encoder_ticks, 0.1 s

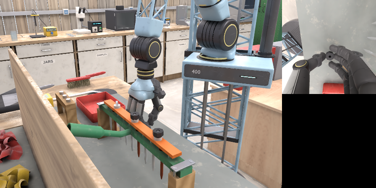R joints 29 26 3 140 -5 14 13, 428 -183 57, 0 0 -100, 82 -57 0, 23, tips 0 -22 176, 30 9 176, 0 24 179, -30 10 176. Torso joints 523. Camera 1210 144 495, -85 -38 -36, -40 92 -1
2378,2347,2080,3640,1988,2206,2198,23,0,-22,176,30,9,176,0,24,179,-30,10,176,523

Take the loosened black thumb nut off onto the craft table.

2367,2390,2068,3640,1983,2160,2202,8,0,-13,173,30,9,176,0,9,174,-30,9,176,523
